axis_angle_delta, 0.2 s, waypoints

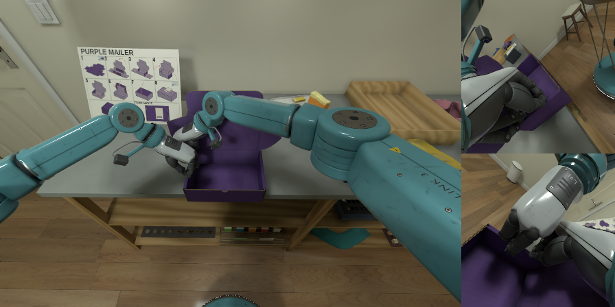R 540 130 890, 1 0 -100, 12 99 0, 0, tips 12 48 122, 21 42 123, 2 49 123. L 475 131 890, 1 0 -100, 3 100 0, 0, tips 14 -45 123, 22 -50 125, 5 -49 123. Base. Head 0 49. Camera 149 -1 1348, 66 0 -75, 0 -100 0

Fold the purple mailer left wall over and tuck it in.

right position: 0.1 -0.1 -0.6; rotation: -0.49 0.29 0.82 0.5; thumb: 0.6 1.8 -0.9; index: -0.1 -0.7 -0.5; middle: 0.2 -0.6 -0.3
left position: 0.0 0.3 -1.0; rotation: 0.81 0.58 -0.01 0.6; thumb: 0.2 -1.2 -0.5; index: -0.2 0.8 -0.3; middle: 0.0 0.2 -0.1
base: 0.0 0.0 0.0
